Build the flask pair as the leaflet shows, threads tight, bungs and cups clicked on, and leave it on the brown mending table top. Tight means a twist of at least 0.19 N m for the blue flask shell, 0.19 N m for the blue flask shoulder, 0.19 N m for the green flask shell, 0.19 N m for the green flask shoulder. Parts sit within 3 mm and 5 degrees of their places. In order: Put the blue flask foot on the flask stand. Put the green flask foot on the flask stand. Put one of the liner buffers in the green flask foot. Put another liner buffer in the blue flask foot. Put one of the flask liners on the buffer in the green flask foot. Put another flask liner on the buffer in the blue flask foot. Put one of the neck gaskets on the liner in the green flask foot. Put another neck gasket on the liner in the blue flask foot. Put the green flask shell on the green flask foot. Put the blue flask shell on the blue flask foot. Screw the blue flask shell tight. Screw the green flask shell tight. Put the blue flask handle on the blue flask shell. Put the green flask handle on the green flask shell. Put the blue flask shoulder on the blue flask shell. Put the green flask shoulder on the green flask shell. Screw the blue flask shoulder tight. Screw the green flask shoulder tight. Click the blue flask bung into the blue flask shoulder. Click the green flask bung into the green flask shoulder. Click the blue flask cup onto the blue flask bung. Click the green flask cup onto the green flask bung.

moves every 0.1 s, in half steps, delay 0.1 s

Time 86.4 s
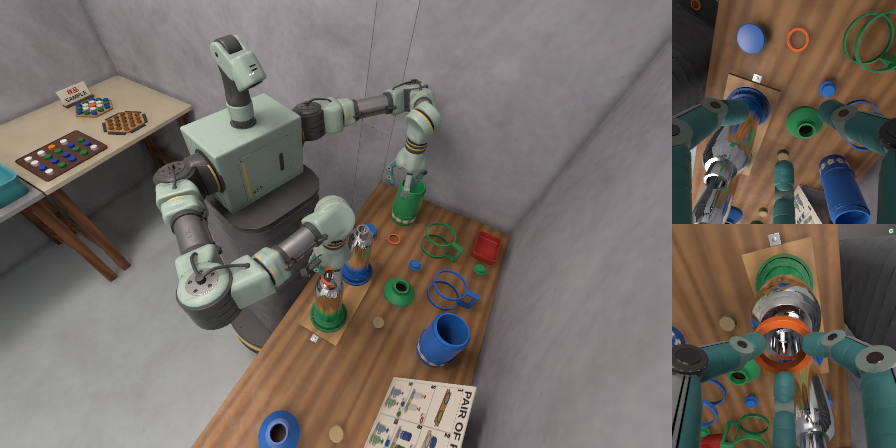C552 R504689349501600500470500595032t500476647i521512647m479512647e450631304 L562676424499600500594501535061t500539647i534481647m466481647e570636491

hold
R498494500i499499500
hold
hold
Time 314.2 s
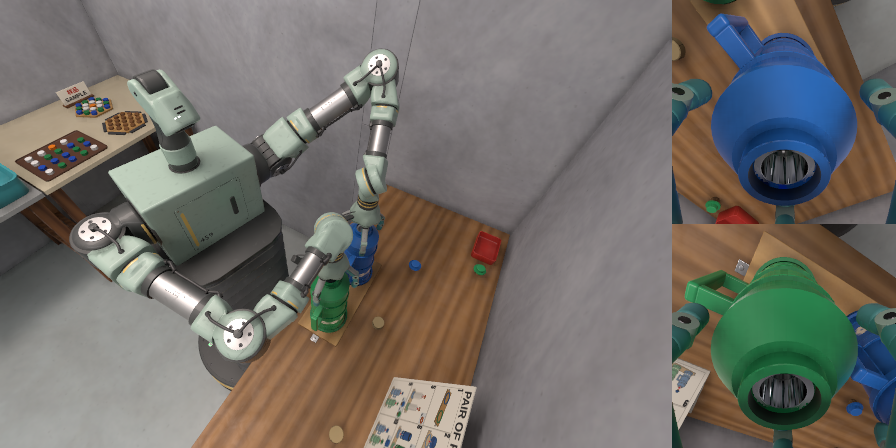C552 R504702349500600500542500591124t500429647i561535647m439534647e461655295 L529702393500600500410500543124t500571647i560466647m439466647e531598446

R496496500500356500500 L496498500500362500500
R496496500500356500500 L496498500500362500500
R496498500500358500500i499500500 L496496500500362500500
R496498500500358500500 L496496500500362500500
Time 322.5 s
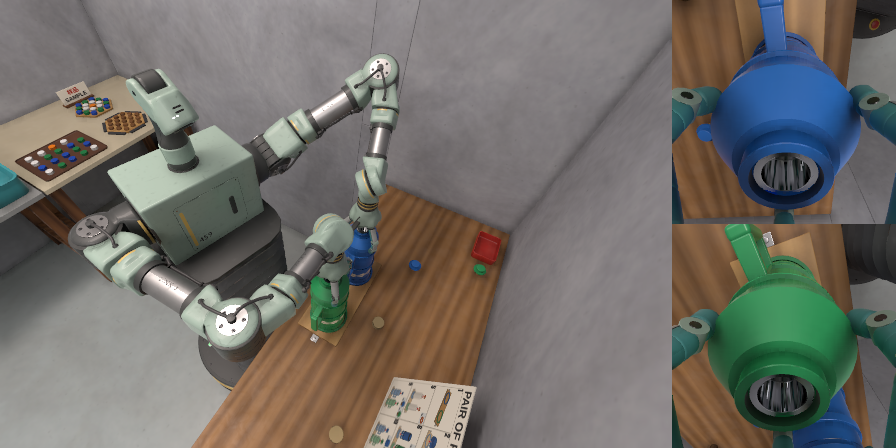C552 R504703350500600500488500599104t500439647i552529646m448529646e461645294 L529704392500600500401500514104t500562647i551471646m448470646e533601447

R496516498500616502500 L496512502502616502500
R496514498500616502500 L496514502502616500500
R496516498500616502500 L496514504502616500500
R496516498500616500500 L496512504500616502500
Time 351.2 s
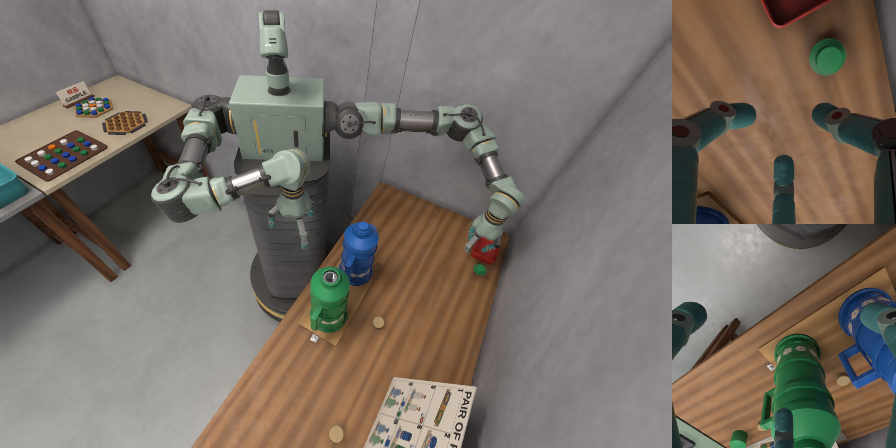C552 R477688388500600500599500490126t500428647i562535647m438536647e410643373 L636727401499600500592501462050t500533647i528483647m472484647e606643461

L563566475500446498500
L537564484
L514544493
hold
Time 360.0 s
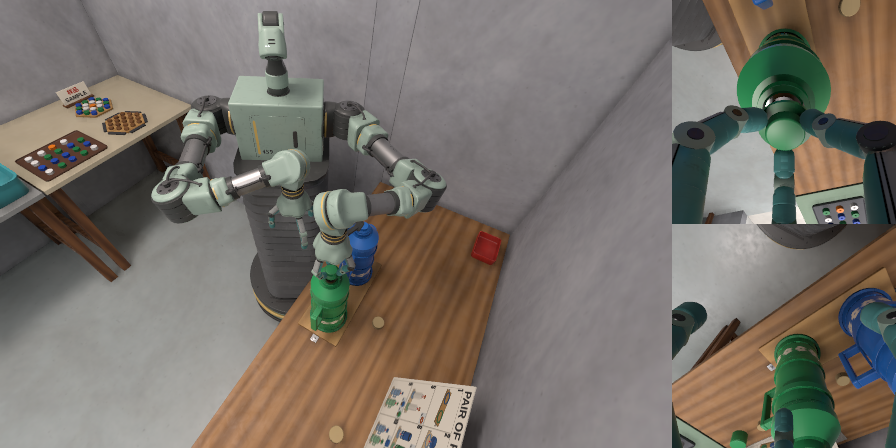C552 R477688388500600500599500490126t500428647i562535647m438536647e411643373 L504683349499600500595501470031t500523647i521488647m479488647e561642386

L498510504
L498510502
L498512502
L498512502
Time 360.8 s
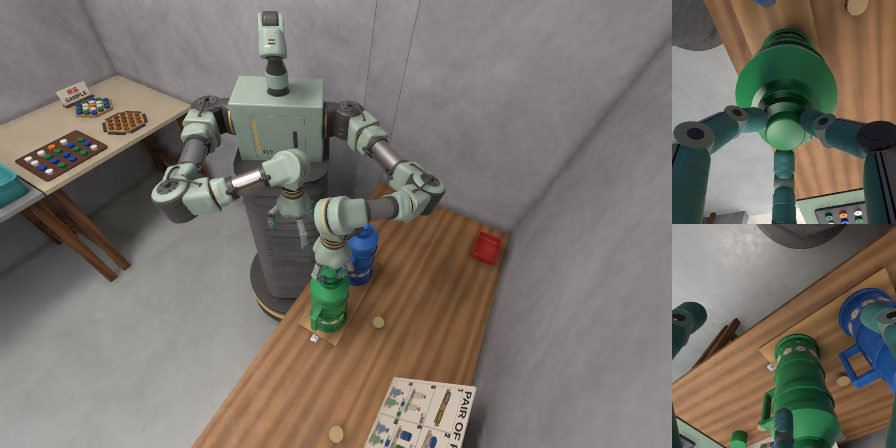C552 R477688388500600500599500490126t500428647i562535647m438536647e411643373 L504688349498600501595502470031t500523647i521488647m479488647e562645386

L498510502
L498512502
L498512502t500488495
L496516502
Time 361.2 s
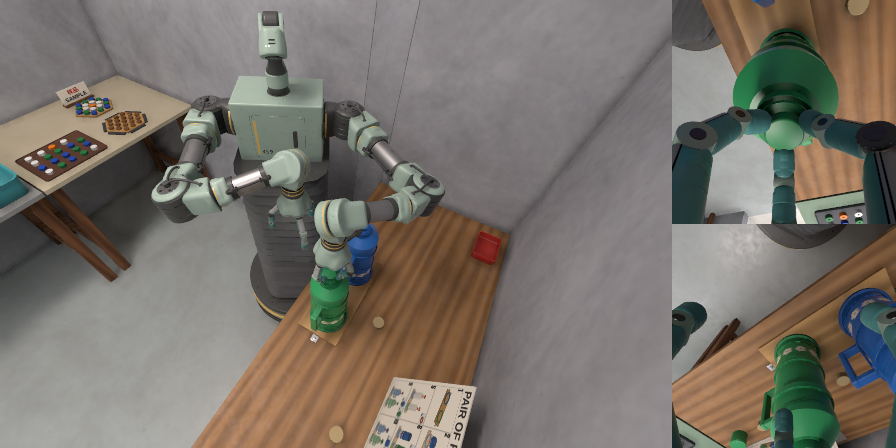C552 R477688388499600500599501490126t500428647i562535647m438536647e411643373 L504689349498600501595502470026t500522647i518491646m482490646e562646386

L496518502
hold
L498518502
hold
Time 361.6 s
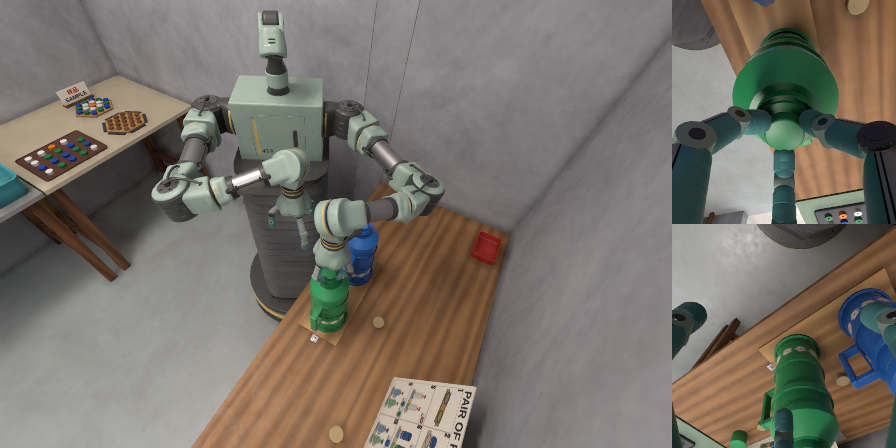C552 R477688388500600500599500490126t500428647i562535647m438536647e411643373 L504689349498600500595502470026t500522647i518491645m482490645e562647386

hold
L498508502t500491497i490505496m510505496
L498502502t500497499i496502499m503502499
Lt500501500i501500500m499500500
L496504502500500500500t500502500i502499500m498499500
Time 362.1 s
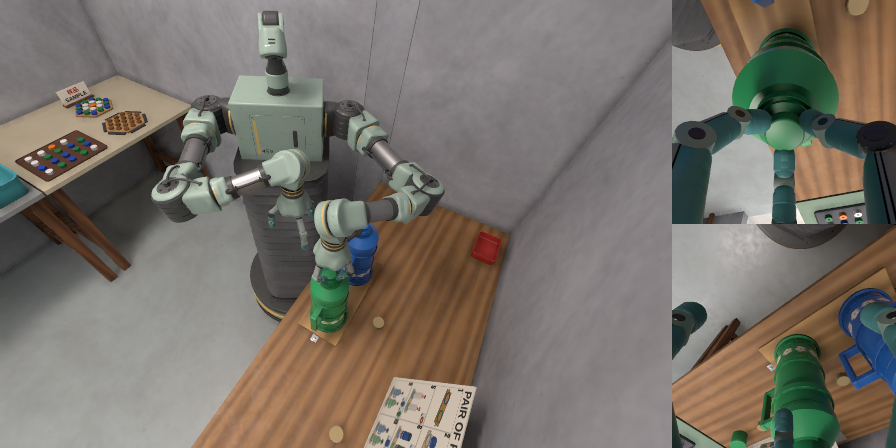C552 R477688388500600500599500490126t500428647i562535647m438536647e411643373 L504689349498600501595502470027t500523647i519491646m482490645e562647386

Lt500504500i503498500m497498500
R494494504 L498500504t500505500i504497500m496498500
R472482509 L500484502t500511500i509493501m490494501
R441464511500498500500 L506468500t500511500i510491501m489493501
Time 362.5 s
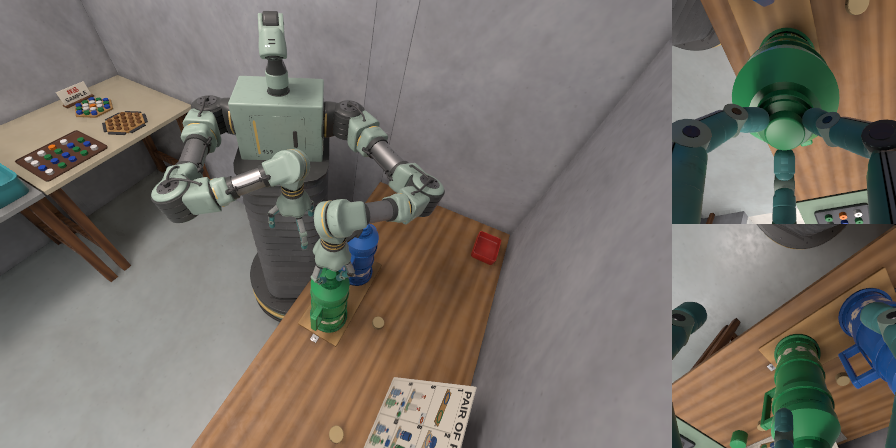C552 R477688388500600500599500490126t500428647i562535647m438536647e411643373 L504690349498600501595502470034t500526646i522490645m479488645e562647386

R411446518 L520458493500496498500t500507500i507494501m494496501
R393436521500496498500 L535462488t500501500i502498501
R399438521 L543478484498494496500t500498500
R415450518 L541492486
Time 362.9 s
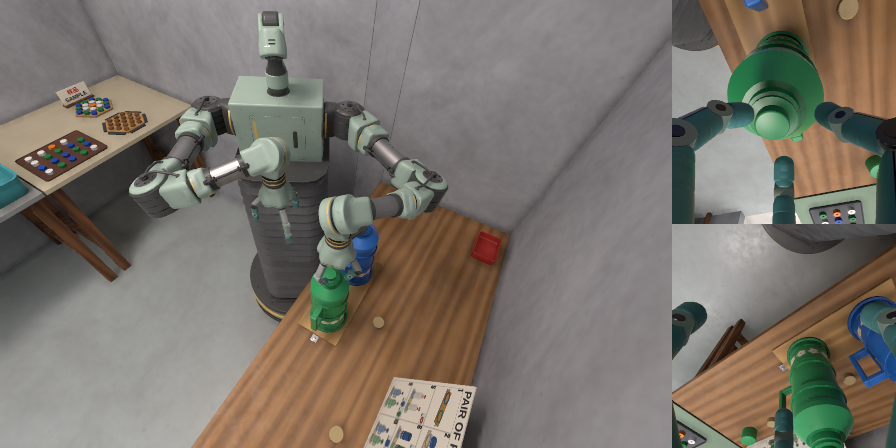C552 R464680390500600500600500491126t500428647i562535647m438536647e400639373 L507684347499600501596501471052t500535646i530483646m471483646e563643387

R449468512 L528500491
R474484507
R492494504
hold
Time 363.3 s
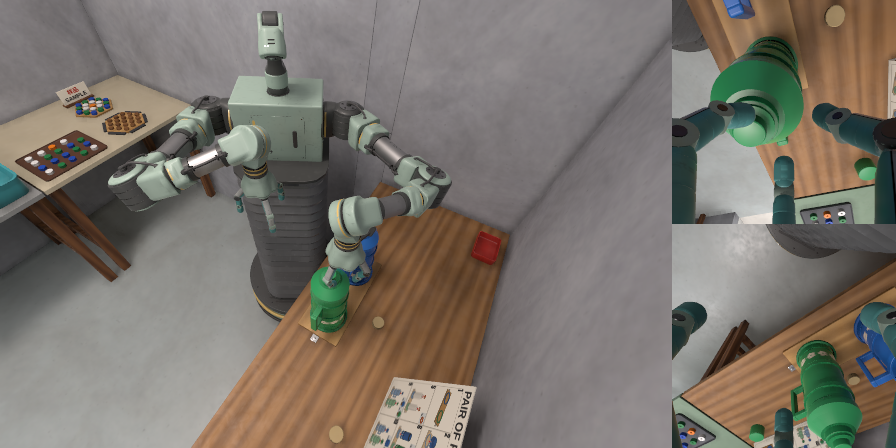C552 R455675392501600500600499492126t500428647i562535647m438536647e390635374 L512684346500600500596500473051t500533646i529483647m471483646e565642389

hold
hold
hold
hold
R502496504
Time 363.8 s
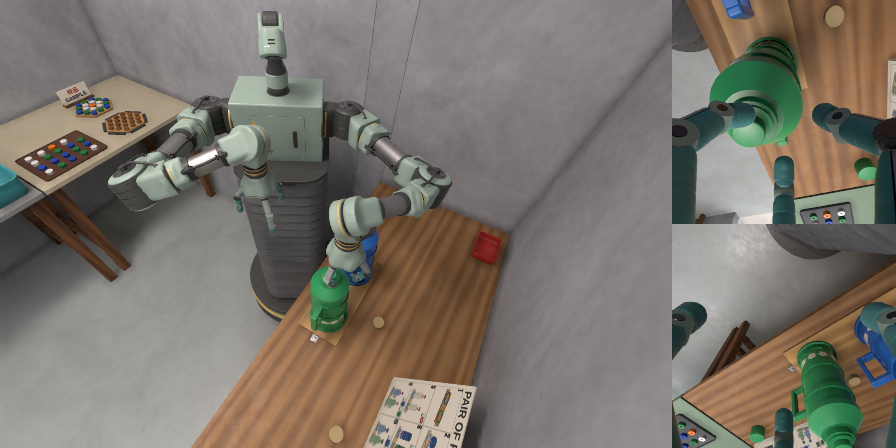C552 R455675392500600500600500492126t500428647i562535647m438536647e390635375 L512684346500600500596500473051t500533646i529483647m471483646e565641389

hold
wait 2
R498498504
hold
hold
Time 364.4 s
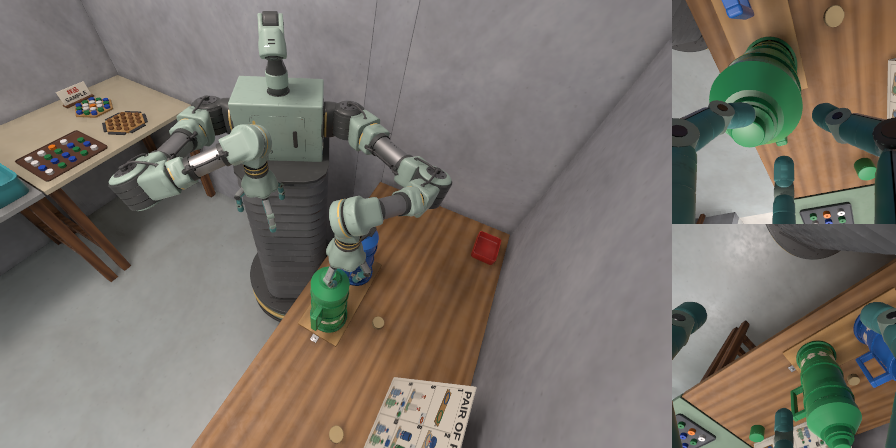C552 R455675392500600500600500492126t500428647i562535647m438536647e391635374 L512684346500600500596500473051t500533646i529483647m471483646e565641389

B501499502
B503496508
B506492517
L496498500 B510488527
B514483536
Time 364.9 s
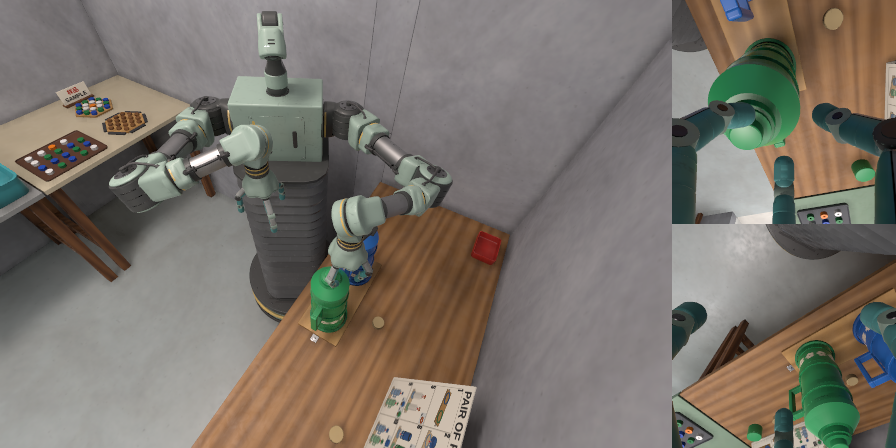C552 R456675391500600500600500494126t500428647i562535647m438536647e391635372 L514684346500600500597500475051t500533646i529483647m471483646e566641390

B518479545
B521475554
B524472562
B527469569
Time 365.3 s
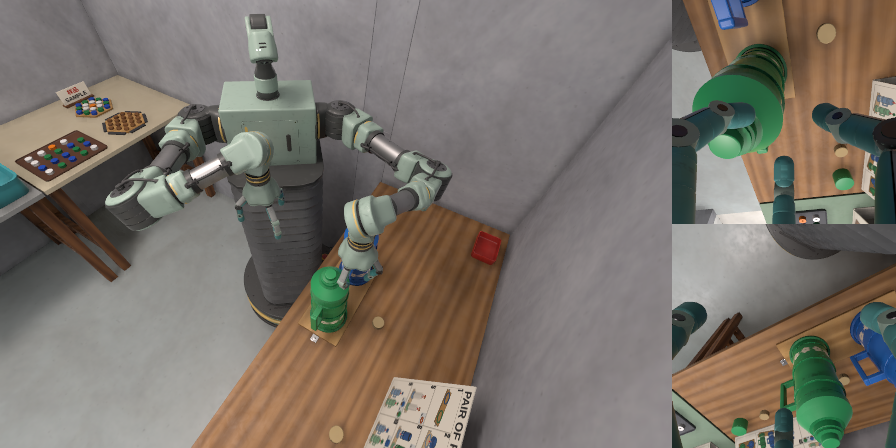C552 R458675384500600500600500506126t500428647i562535647m438536647e396635357 L521684346500600500599500486051t500533646i529483647m471483646e567641396

B530467575
B532464580
B533463583
B534462586
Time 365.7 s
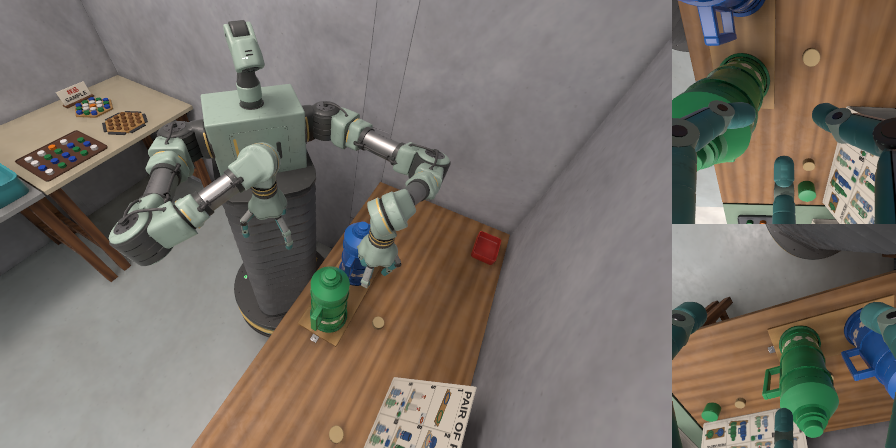C552 R464675373500600500596500526126t500428647i562535647m438536647e409635334 L534684349500600500600500507051t500533646i529483647m471483646e569642407

B535461588
B535461588
B535461587
B534462585
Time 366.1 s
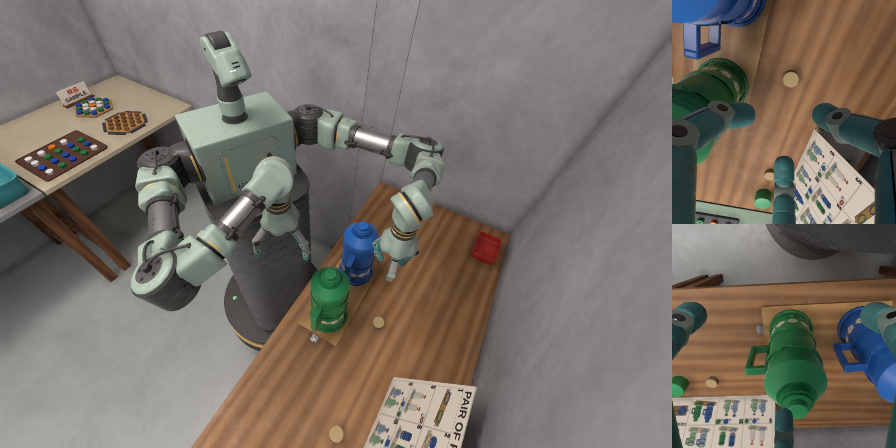C552 R474675362500600500587500549126t500428647i562535647m438536647e430635311 L547684355500600500595500531051t500533646i529483647m471483646e567642421

B533464582
B531466577
B528468571
B525470565
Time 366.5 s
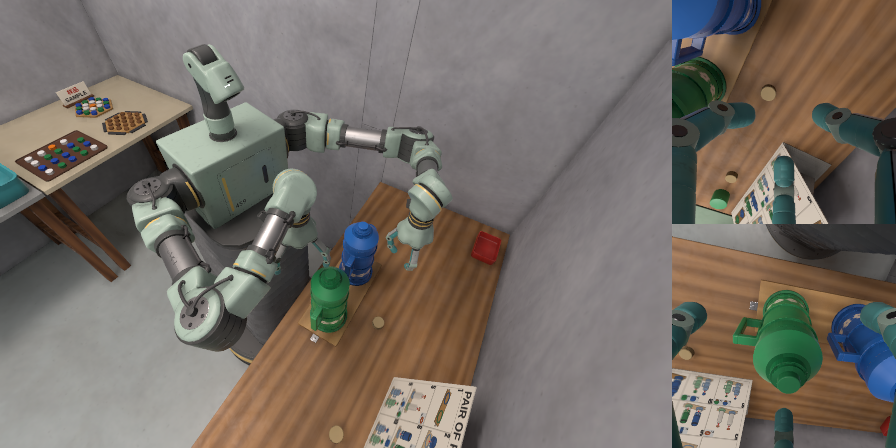C552 R485675354500600500574500568126t500428647i562535647m438536647e455635295 L558684364500600500585500552051t500533646i529483647m471483646e562642433

B523474558
B520477551
B516481542
B512485532
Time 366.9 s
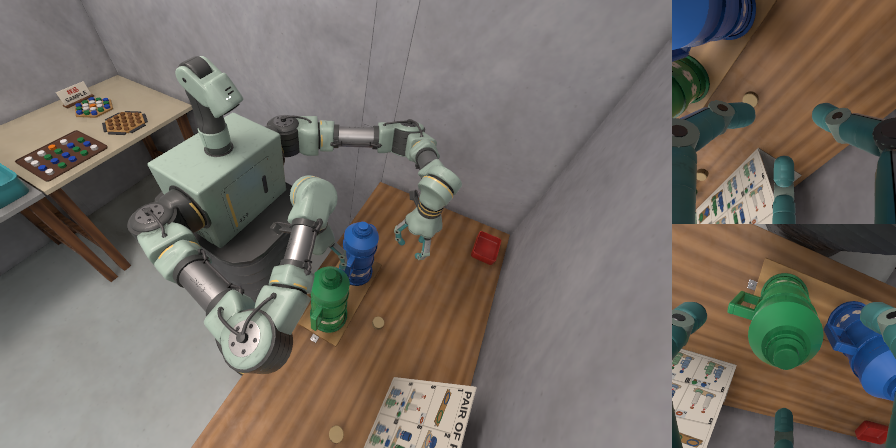C552 R494675350500600500561500579126t500428647i562535647m438536647e474635286 L565684372500600500575500566051t500533646i529483647m471483646e557641441

B508490522
B504494512
hold
hold
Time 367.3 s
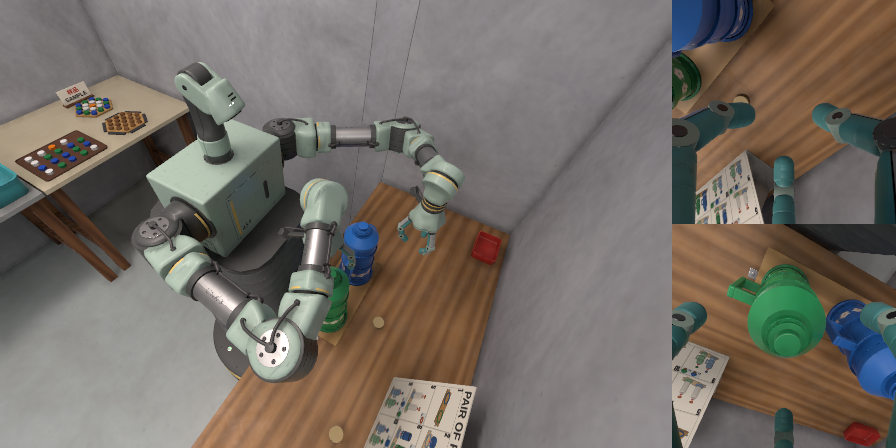C552 R499675349500600501555500583126t500428647i562535647m438536647e483635284 L567684376500600500571500571051t500533646i529483647m471483646e555641444

hold
hold
hold
hold
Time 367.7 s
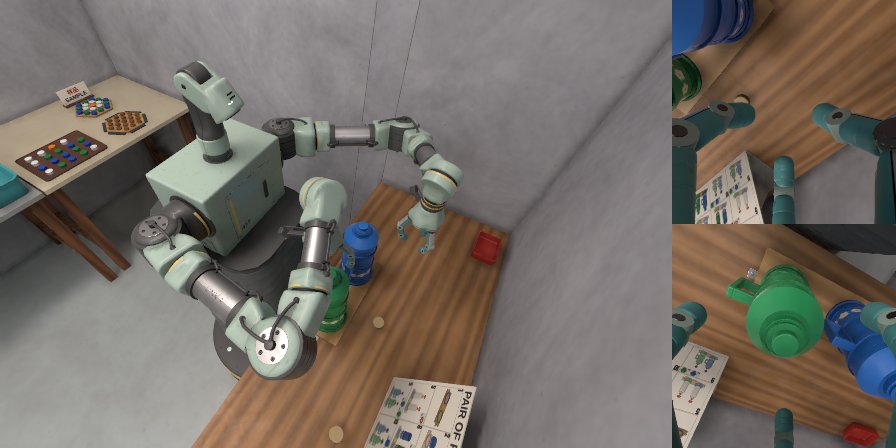C552 R498675349500600500555500583126t500428647i562535647m438536647e483635284 L567684376500600500570500571051t500533646i529483647m471483646e555641444

hold
hold
hold
hold
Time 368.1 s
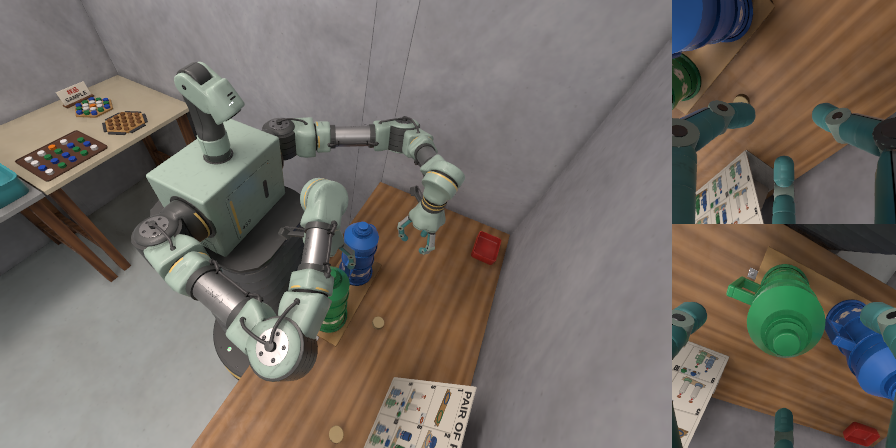C552 R499675349500600500555500583126t500428647i562535647m438536647e483635284 L567684376500600500571500571051t500533646i529483647m471483646e555641443

hold
L487506525t500505500i504498500m496498500
L477518553500498500500t500513500i511494500m489493500
L466530586500496500500t500516500i514492500m486492500
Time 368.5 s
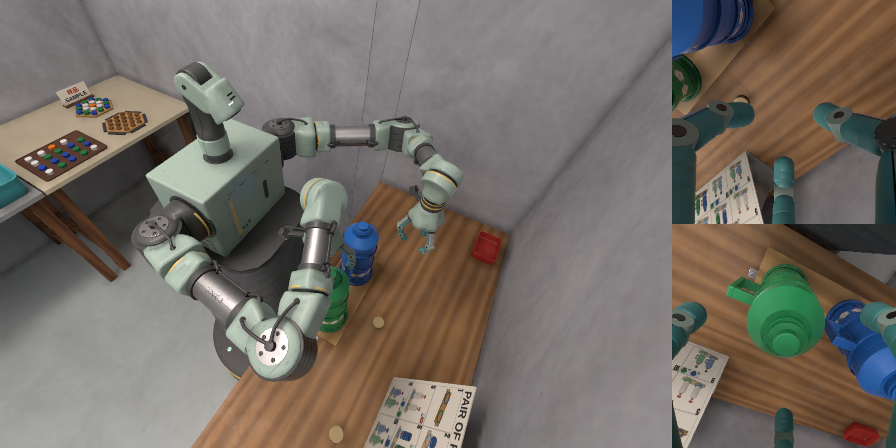C552 R499675349500600500555500583126t500428647i562535647m438536647e483635284 L566685378500600500571500571055t500536646i531482647m469482646e555642444

L459538606500494500500
L454548616500494500500
L455558614500494500500i502499500
L457572604
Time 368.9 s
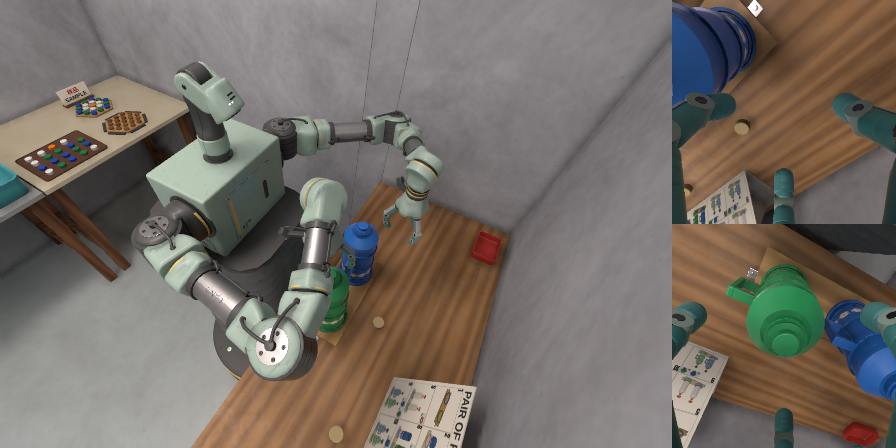C552 R499675349500600500555500583126t500428647i562535647m438536647e483635284 L560692395500600500568500573083t500550646i543475647m457475646e552647460

L462584594500494500500
L464592588
L466596586502494500500
L466598584502494500500
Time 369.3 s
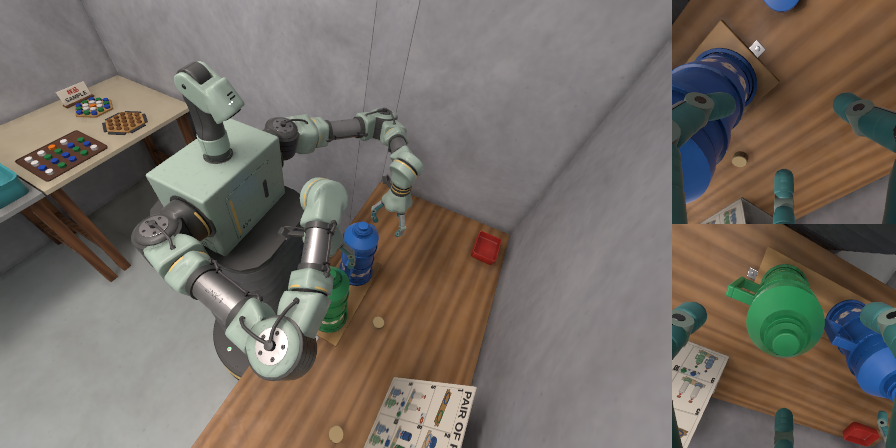C552 R499675349500600500555500583126t500428647i562535647m438536647e483635284 L554706410500600500566500575084t500550646i543475647m457475646e545655477

L466598584
L464598584500494500500
L466598584500494500500
L466598582500494500500
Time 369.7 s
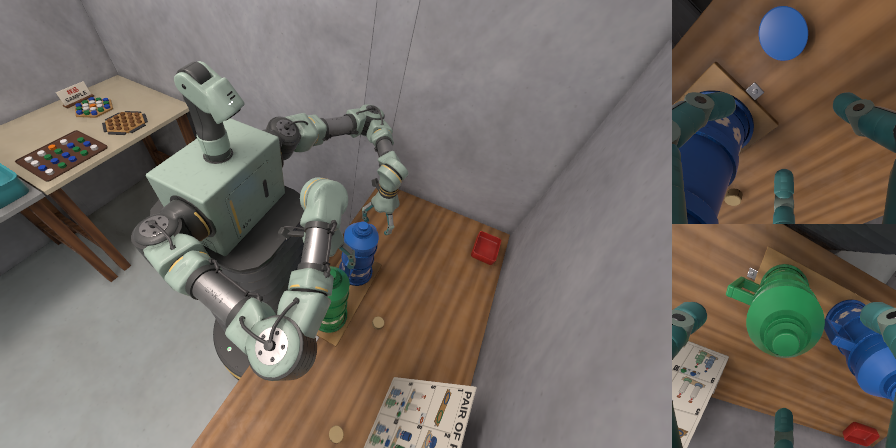C552 R499675349500600500555500583126t500428647i562535647m438536647e483635283 L549723424500600500564500577084t500550646i543475647m457475646e535660491

L468596577500494500500
L475584557
L484568537
L491544518
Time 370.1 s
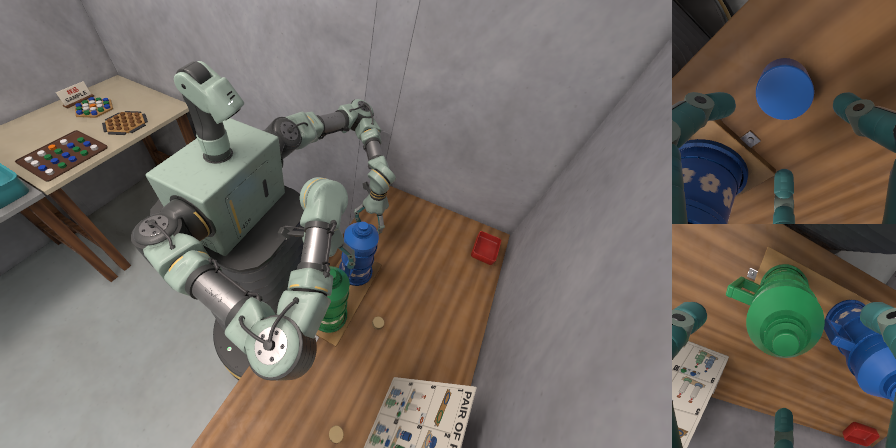C552 R499675349500600500555500583126t500428647i562535647m438536647e483635283 L545738436500600500562500579084t500550646i543475647m457475646e526662501

hold
hold
hold
hold
L498522498
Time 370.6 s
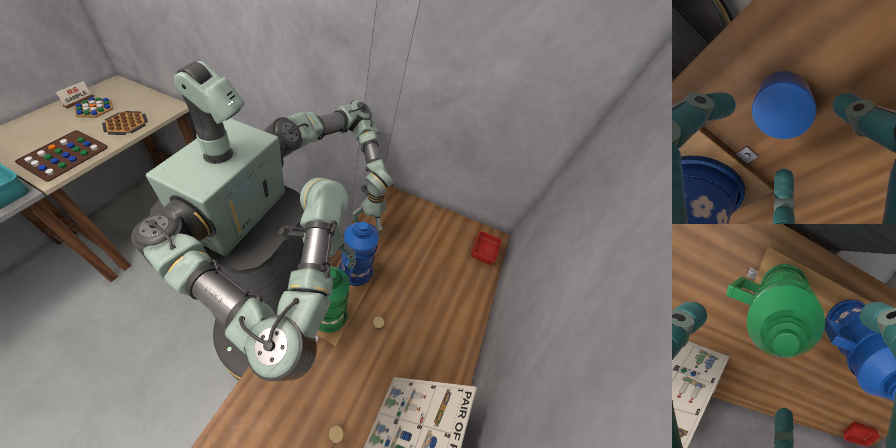C552 R499675349500600500555500583126t500428647i562535647m438536647e483635283 L544743438500600500561500579084t500550646i543475647m457475646e525663502

L498548498
L498566498
L498562500
L498542500
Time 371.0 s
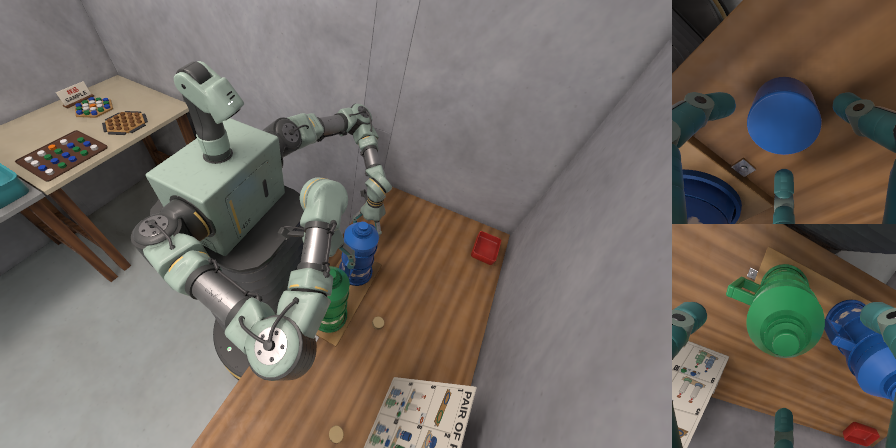C552 R499675349500600500555500583126t500428647i562535647m438536647e483635283 L544750437500600500561500579084t500550646i543475647m457475646e525666501

hold
hold
hold
hold
Lt500491500i493504500m507504500
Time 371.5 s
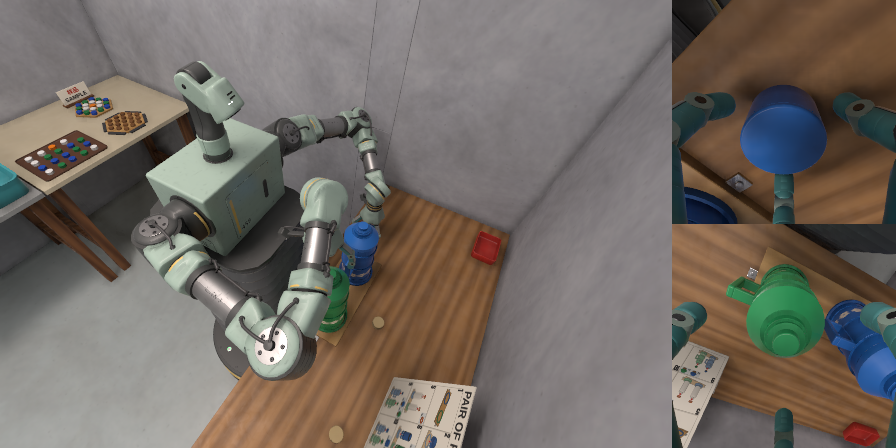C552 R499675349500600500555500583126t500428647i562535647m438536647e483635283 L544754437500600500561500579084t500550646i543475647m457475646e525669500

Lt500488500i490506500m510506500
Lt500488500i490506500m510506500
hold
Lt500492498i489506497m510506497
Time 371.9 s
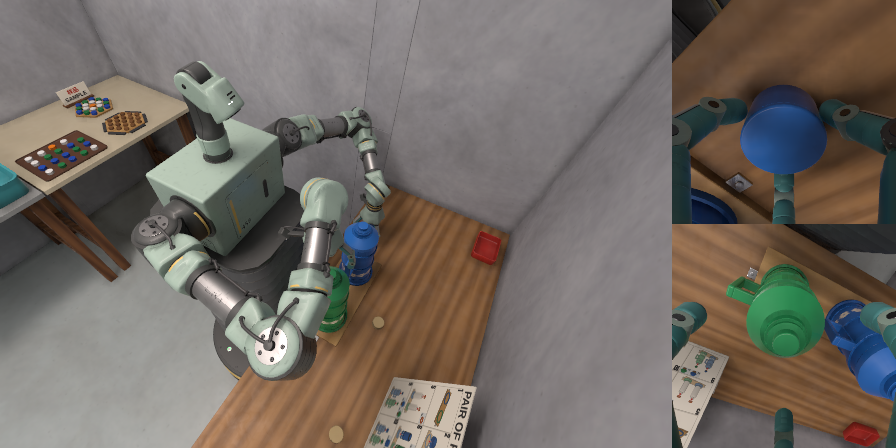C552 R499675349500600500555500583126t500428647i562535647m438536647e483635283 L544754437500600500561500579062t500538646i534480647m466481647e525669500

Lt500481494i476514490m524514491
Lt500471488i464521480m535520481
Lt500470487i463521479m537520480
Li464521480
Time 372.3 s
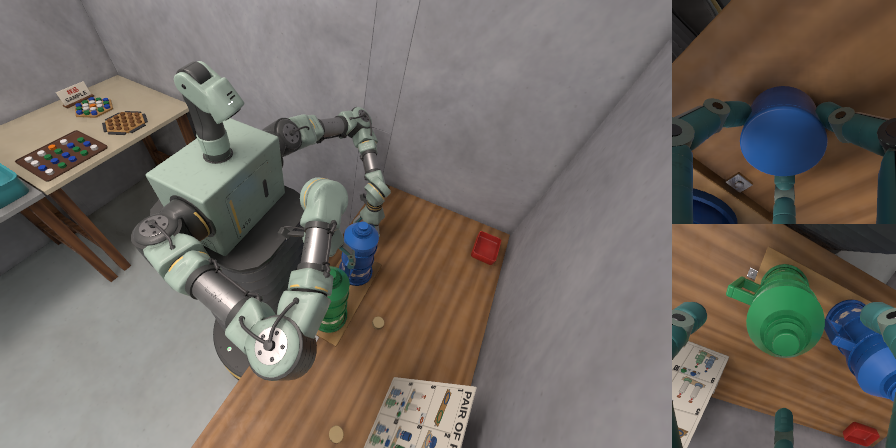C552 R499675349500600500555500583126t500428647i562535647m438536647e483635283 L544754437500600500561500579055t500535646i531482646m469483646e525669500

Lt500471488
L496482498
L496452496500506500500
L495416488500512500500
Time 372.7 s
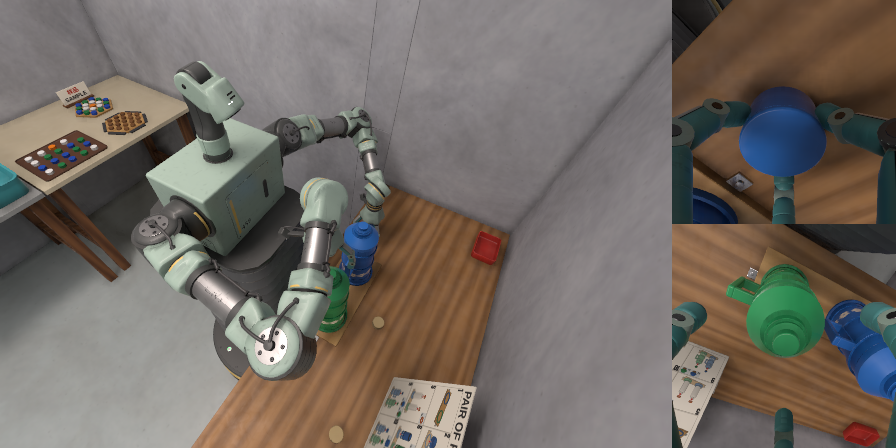C552 R499675349500600500555500583126t500428647i562535647m438536647e483635283 L544754437500600500561500579055t500535645i531482646m469482645e525669500

L491386478500518500500
L486368467500522500500
L484362461500524500500
L484360459500524500500
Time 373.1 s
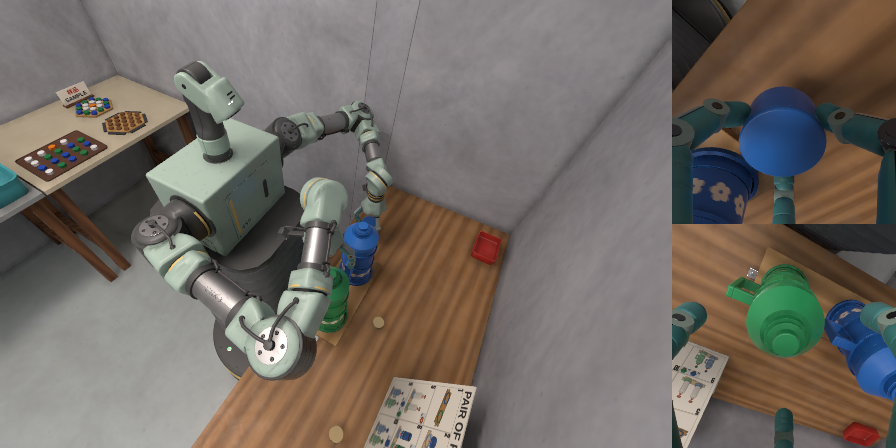C552 R499675349500600500555500583126t500428647i562535647m438536647e483635283 L543736434500600500569500572055t500535645i531482646m469482645e526663501

L484360459500524500500e533460476
L482360459500524500500
L482360457500526500500
L480362453500526500500
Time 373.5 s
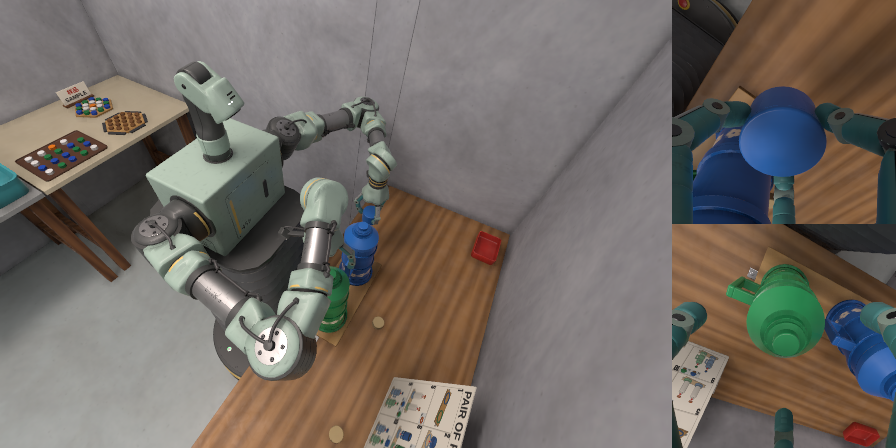C552 R499675349500600500555500583126t500428647i562535647m438536647e483635283 L541713427500600500578500562055t500535645i531482646m469482645e531657498

L480362449500526500500
L477368443502524502500
L475372435502524502500
L470386418502524502500
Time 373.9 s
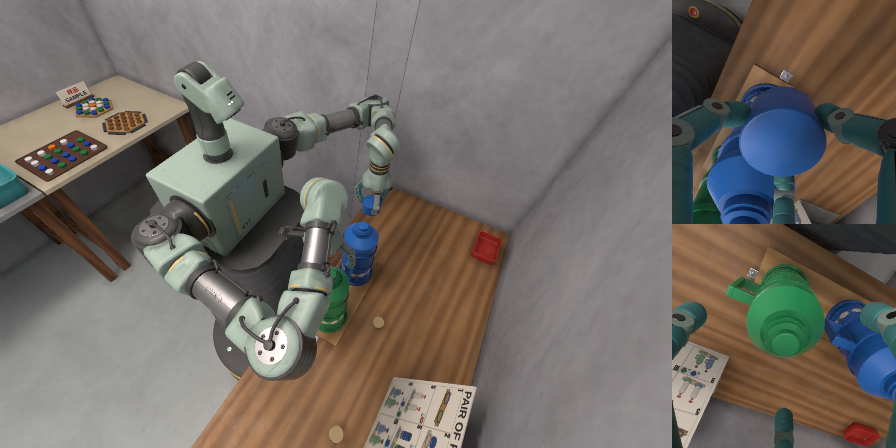C552 R499675349500600500555500583126t500428647i562535647m438536647e483635283 L538692419500600500586500551055t500535645i531482646m469482645e538650489

L465404402500524500500
L457438390500524500500
L455478384500524500500
L463514402500520500500
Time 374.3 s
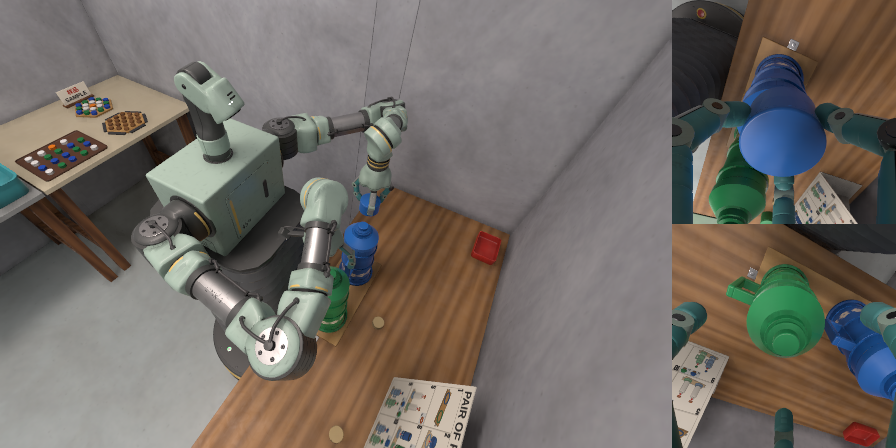C552 R499675349500600500555500583126t500428647i562535647m438536647e483635283 L533677403500600500592500538055t500535645i531482646m469482645e549641470

L475542435500514500500
L485546469
L492532492498504500500
L496514500
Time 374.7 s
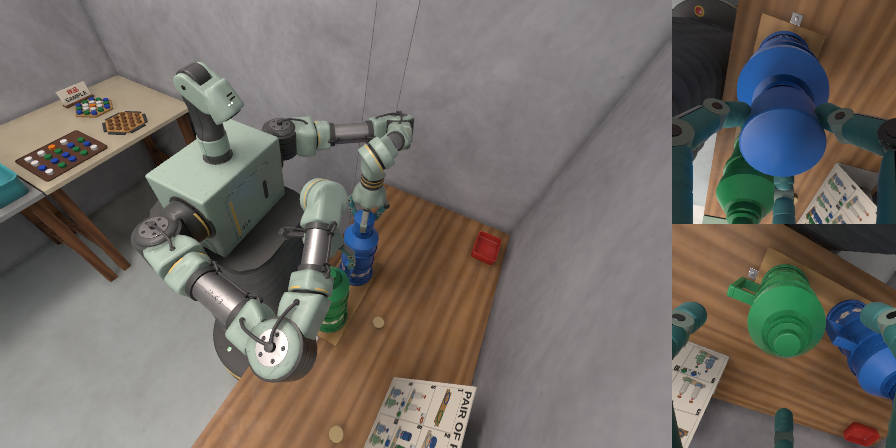C552 R499675349500600500555500583126t500428647i562535647m438536647e483635284 L529683393500600501595500531055t500535645i531482646m469482645e553644454

hold
hold
L496498498
hold
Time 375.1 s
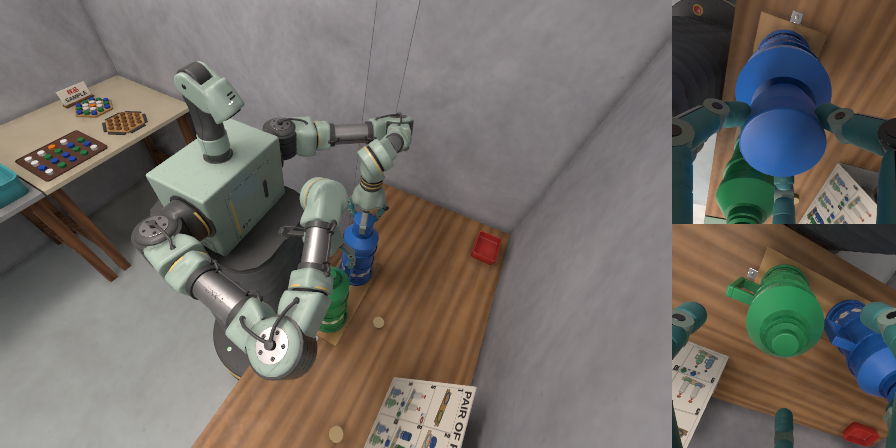C552 R499675349500600500555500583126t500428647i562535647m438536647e483635284 L529684393500600500595500530055t500535645i531482646m469482645e553646455

hold
hold
L498498502
L498500502
L498506502
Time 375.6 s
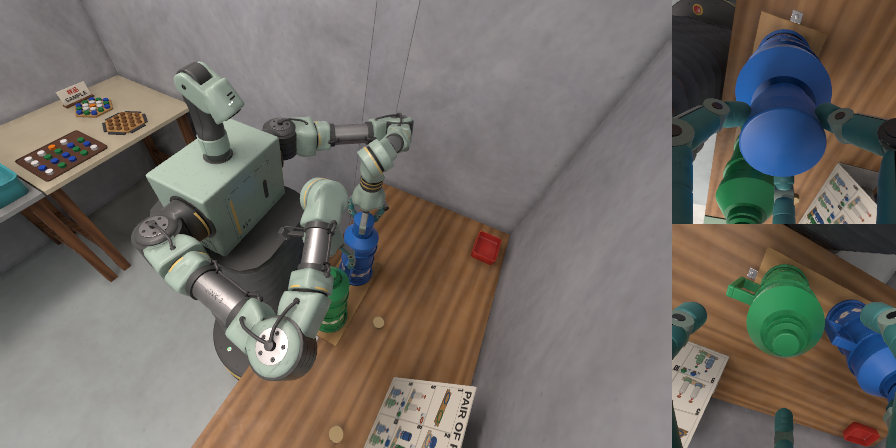C552 R499675349500600500555500583126t500428647i562535647m438536647e483635284 L529685393500600500595500530055t500535645i531482646m469482645e553646455

L496510500
L496512500
L496510498
hold
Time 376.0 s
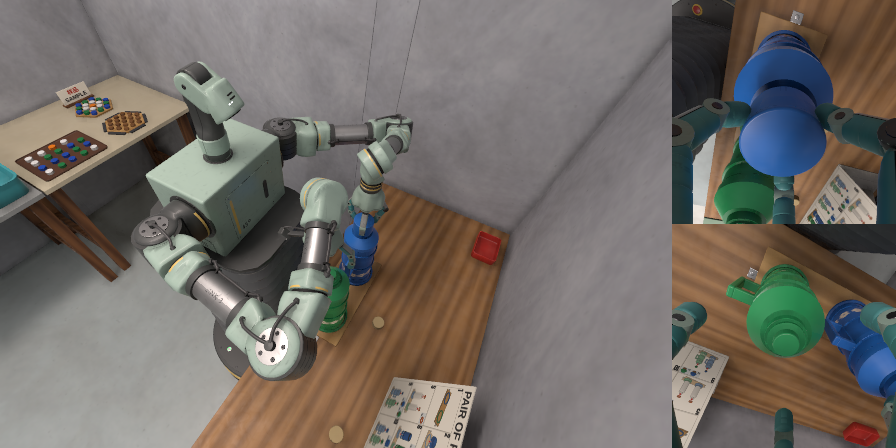C552 R499675349500600500555500583126t500428647i562535647m438536647e483635284 L529686393500600500595500530055t500535645i531482646m469482645e553647455

hold
L498502500
hold
L496498500
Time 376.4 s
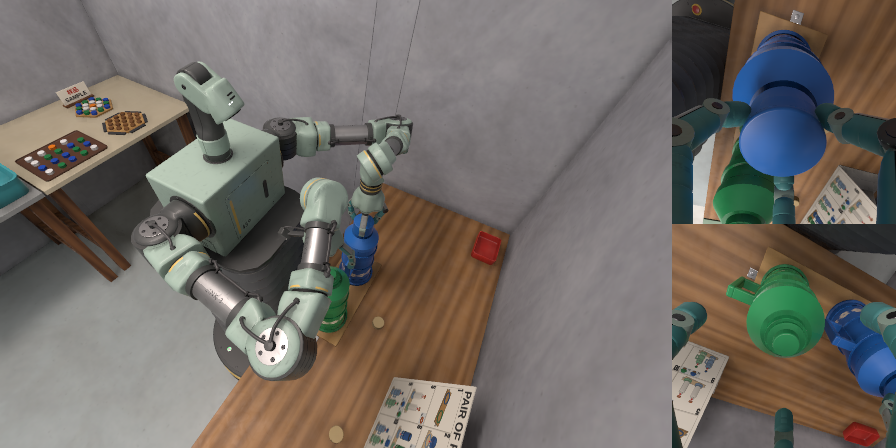C552 R499675349500600500555500583126t500428647i562535647m438536647e483635284 L529687393500600500595500530055t500535645i532482646m469482645e553648455

hold
L496498500
L496504500
L498508500
L496512500
